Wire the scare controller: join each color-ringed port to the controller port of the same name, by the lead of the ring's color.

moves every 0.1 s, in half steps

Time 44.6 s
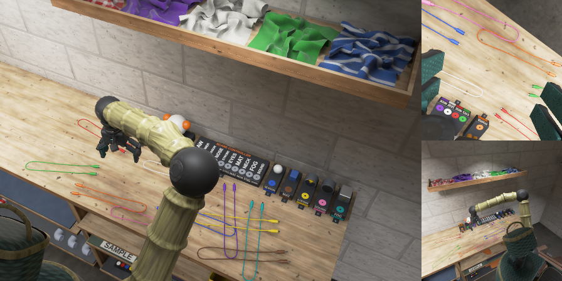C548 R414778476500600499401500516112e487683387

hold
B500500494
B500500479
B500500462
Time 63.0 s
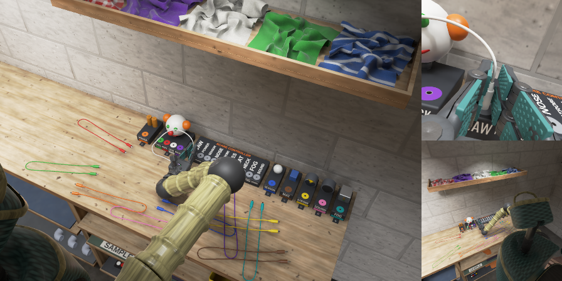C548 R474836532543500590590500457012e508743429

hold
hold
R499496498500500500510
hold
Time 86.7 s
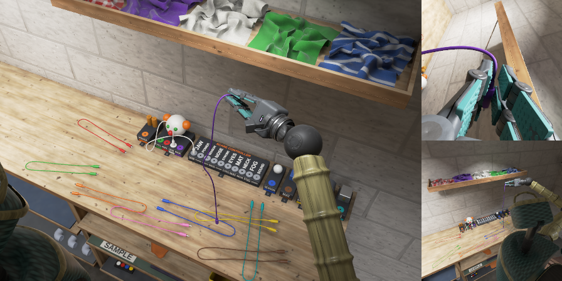C548 R513677443438509578539418541012e563725292

hold
R496498501
hold
R496500501
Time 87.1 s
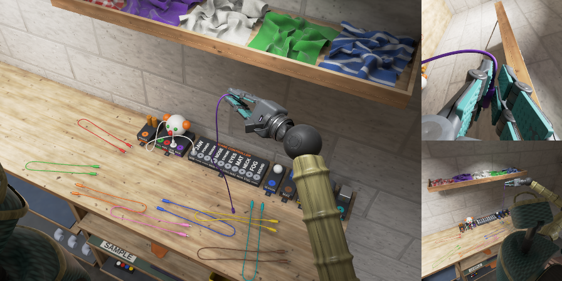C548 R512677444438509578539418541012e562725292

hold
hold
hold
hold
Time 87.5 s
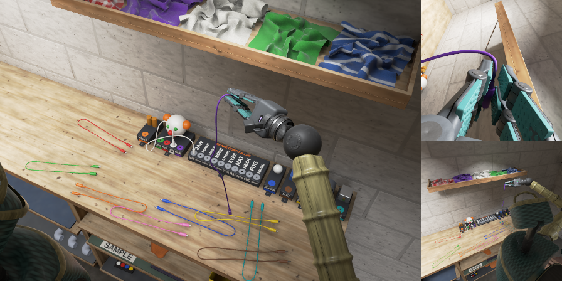C548 R512677444438509578539418541012e563725292

hold
hold
hold
hold
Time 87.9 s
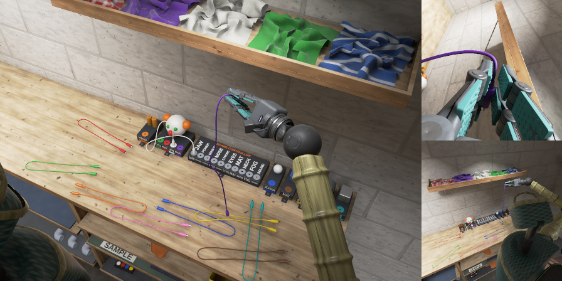C548 R512677444438509578539418541012e563725292

hold
hold
hold
hold
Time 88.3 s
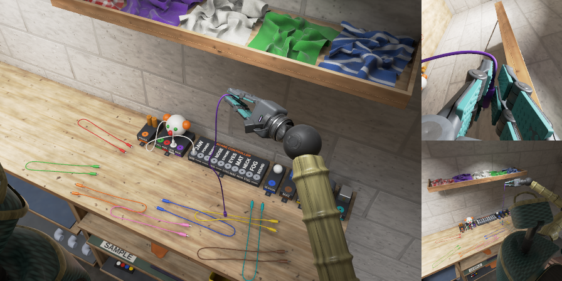C548 R512677444438509578539418541012e563725292

hold
hold
hold
hold
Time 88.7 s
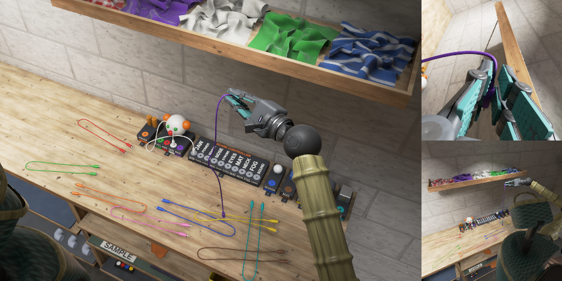C548 R512677444438509578539418541012e563725292

hold
hold
hold
hold
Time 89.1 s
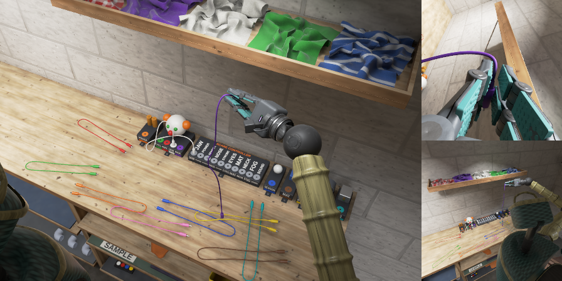C548 R512677444438509578539418541012e563725292

hold
hold
hold
hold
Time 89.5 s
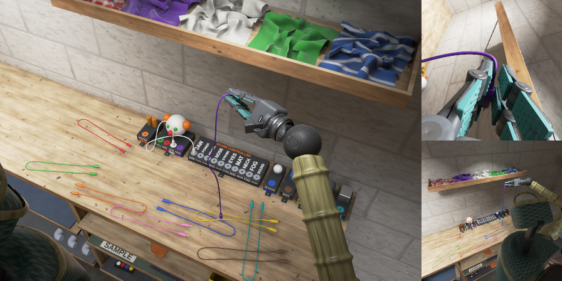C548 R512677444438509578539418541012e563725292

hold
hold
hold
hold
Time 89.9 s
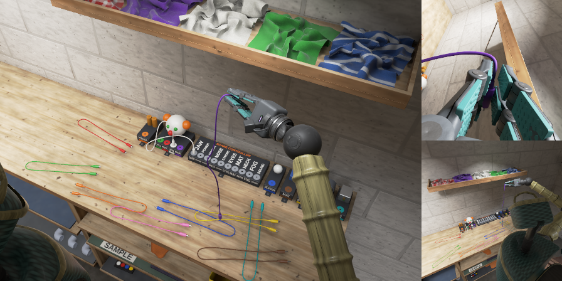C548 R512677444438509578539418541012e563725292

hold
hold
hold
hold
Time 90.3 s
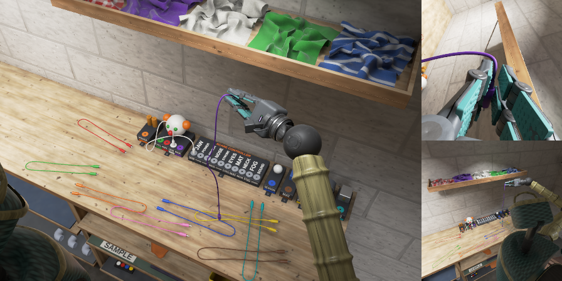C548 R512677444438509578539418541012e563725292

hold
hold
hold
R491502508495502504500
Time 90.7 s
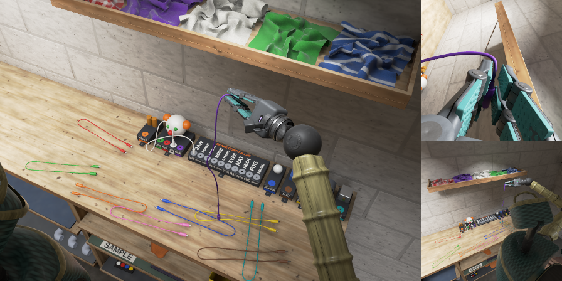C548 R512677444438509578540419542012e563724292

R480506517491502508500
R461514532485504513500
R446526545480506519500
R436538555477508522500
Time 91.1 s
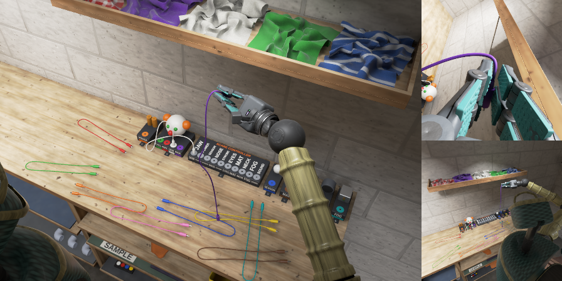C548 R503682452439512578550430550012e562719296

R436550561475510523500e498452538
R439560561475510523500e496450542
R444566561479512522500e493448545
R447570562481514521500e490442545
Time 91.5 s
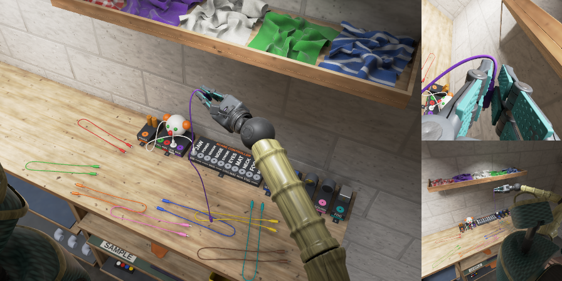C548 R491695465443516581565449556012e561708305

R450572559482516520500e485436548
R452574558484516518500
R455578558487516519500
R457580558488518517500
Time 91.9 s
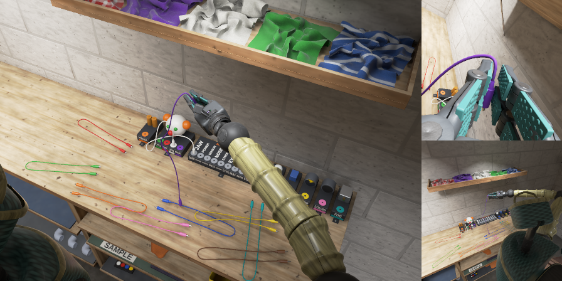C548 R479714479452518586579468552012e556689321

R462582557491520518500
R463582556493520516500
R463582556493520516500e459438598
R466584556494522515500e456446607
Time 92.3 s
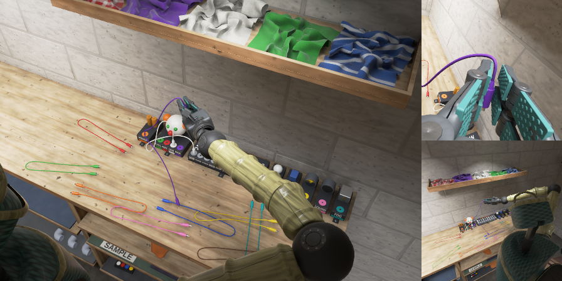C548 R472732492463517591590481540012e548677342

R466586556496522514500e458464612
R468588555496524514500
R471588555497524515500
R472588554499524514500
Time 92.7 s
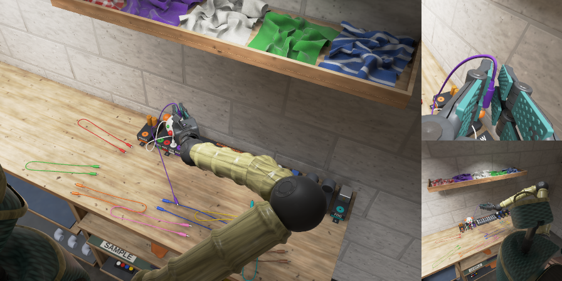C548 R466749502475516595596491527012e542676361

R475588554499524511500e457522618
R476588553500524510500e453530619
R476588553502526509500e453544619
R478590555504526507500e451552616
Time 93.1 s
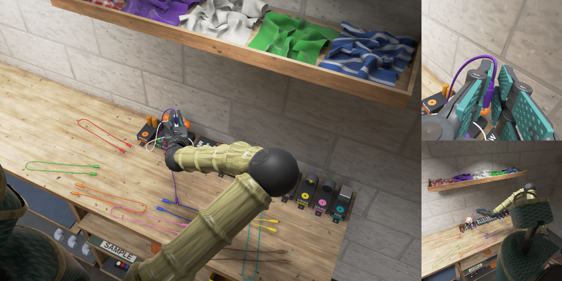C548 R461769514492515599600498508012e532683387

R481590555504526507500e448560610
R484590552504526505500e449572604
R486590553505528503500e445576600
R488592554507528502500e440582597
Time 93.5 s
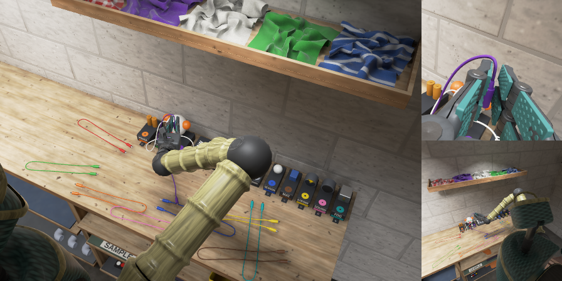C548 R458789526511511599599502489012e521697410

R491592554507530499500
R495590553507532496500
R501590551509532495500
R507590546511530494500e434604565
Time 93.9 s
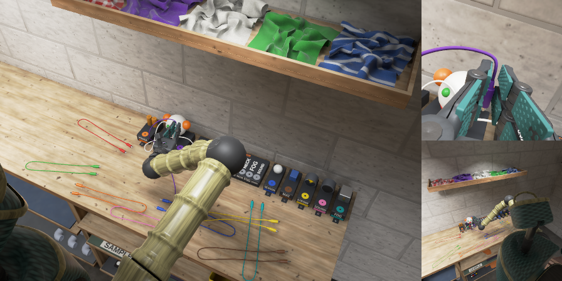C548 R458809537533505594594501467012e507718428

R508590538511528494500e435598553
R506584523
R501574507502506499500
R501550494
